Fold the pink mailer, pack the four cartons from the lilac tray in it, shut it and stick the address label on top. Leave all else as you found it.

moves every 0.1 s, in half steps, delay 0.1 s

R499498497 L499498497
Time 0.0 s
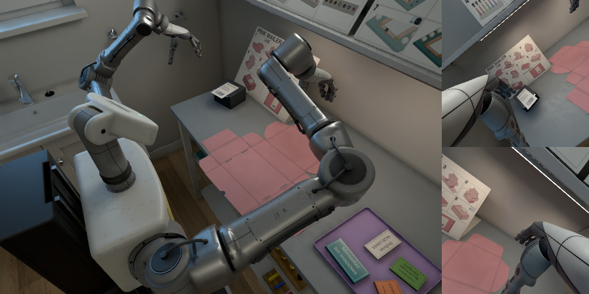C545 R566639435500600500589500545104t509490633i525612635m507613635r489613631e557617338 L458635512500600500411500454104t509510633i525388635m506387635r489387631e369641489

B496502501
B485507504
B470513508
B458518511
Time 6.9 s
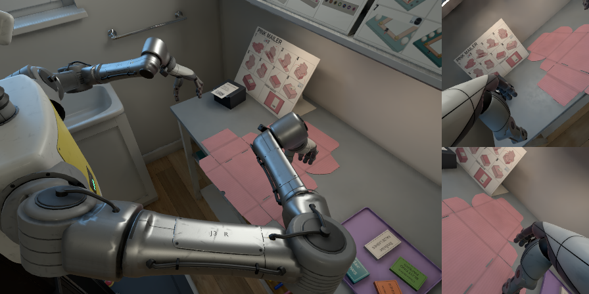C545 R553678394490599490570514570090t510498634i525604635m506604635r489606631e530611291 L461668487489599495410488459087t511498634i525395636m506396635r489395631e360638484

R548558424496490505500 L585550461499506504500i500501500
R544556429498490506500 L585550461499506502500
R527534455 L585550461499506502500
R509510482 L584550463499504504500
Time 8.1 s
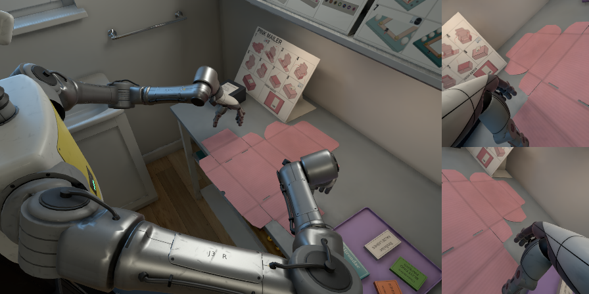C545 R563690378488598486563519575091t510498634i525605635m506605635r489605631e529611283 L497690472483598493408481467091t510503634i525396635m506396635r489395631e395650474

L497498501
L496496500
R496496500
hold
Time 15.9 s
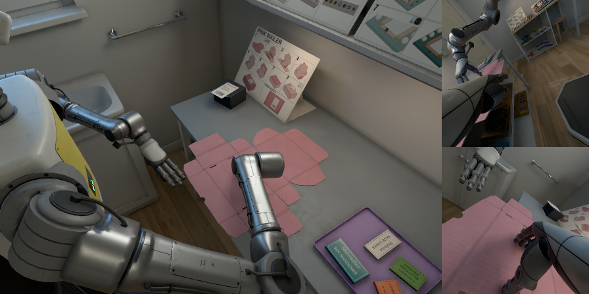C545 R512704404500600501459499591090t510498634i525605636m507603635r489605631e516644295 L429713417507600494425509565040t530395601i529345605m504334610r481344605e326654458

L544560449500476500500
Rm499502501 L554528463500476500500e524578408
Rm499503501 L555492475501480498500
L550456483503486499500
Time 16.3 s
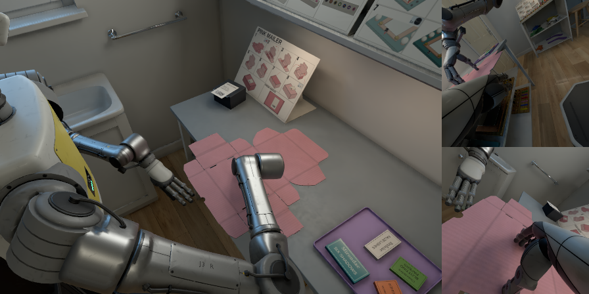C545 R512704404500600501459499591090t510498634i525605636m507603635r489605631e516644295 L438723407507600495415509552040t530395601i529345605m504334610r481344605e331671440

Rm499503501 L541424489
L544410503
L553412519r497497496
L565432537r496496495
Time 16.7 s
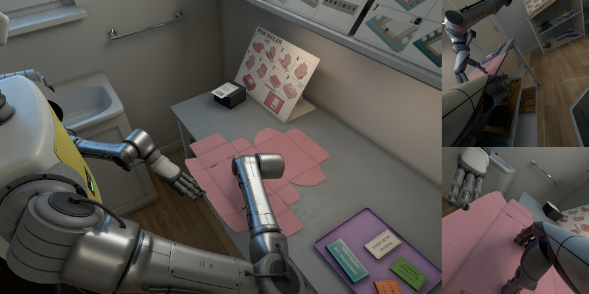C545 R512704404500600501459499591091t510497634i525605636m506605635r489605631e516644295 L447709406507600496413508548040t530395601i529345605m504334610r483347609e341674443

Rm501502502 L575460554r496495494
L572490561r496495495
L560512561r494494493e546490531
L540516546r493495494
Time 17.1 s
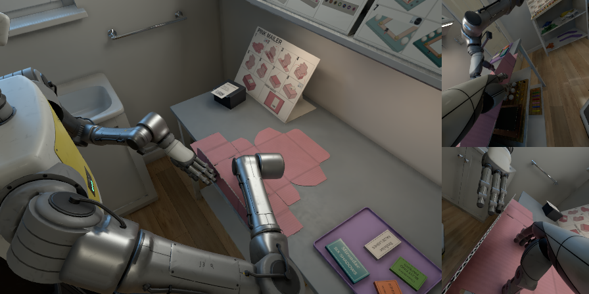C545 R512704404500600501459499591092t510498634i525605636m506606635r489605631e516644295 L461703416507600496413508549040t530395601i529345605m504334610r486344606e355672453

L518510525r492497495
Rm501501502 L494486521500500500500r492500499
Rm501500502 L468454537500504500500r492501501
L457434558500510500500r494503503
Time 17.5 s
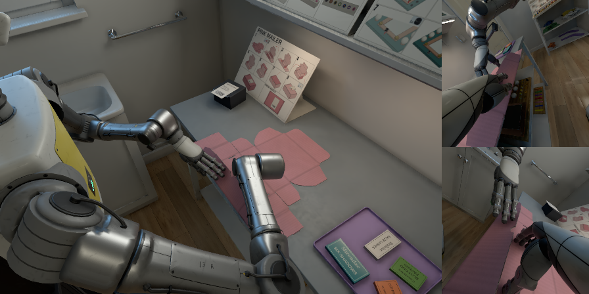C545 R512704404500600502459498591091t510498634i525605636m506606635r489605631e516644295 L463703422508600496414509550040t530395601i529345605m504334610r480340600e354668458

R497514497t500499500 L461434575499514502500r496503504
L478444588499518502500r502503503
Rm502500501 L496458595499518502500r505501502e500418571
L519476598497516501500
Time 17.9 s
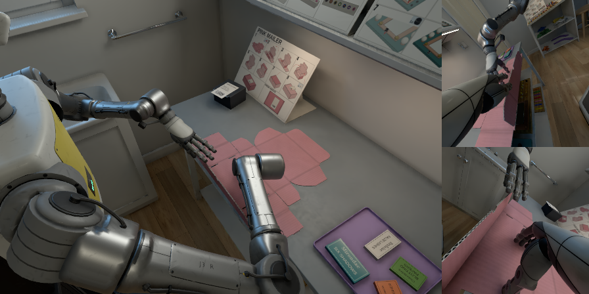C545 R512704404500600502459498591092t510497634i525605636m506605636r489605631e516644295 L457691438508600495420509560040t530395601i529345605m505334610r477343604e349650474

L540498594497510501500r503500501
R489500489495496496500 L554512591500506500500
R473478481497492490500t500501500 L557516588500506500500
R457468474501486481500 L558516586500506500500
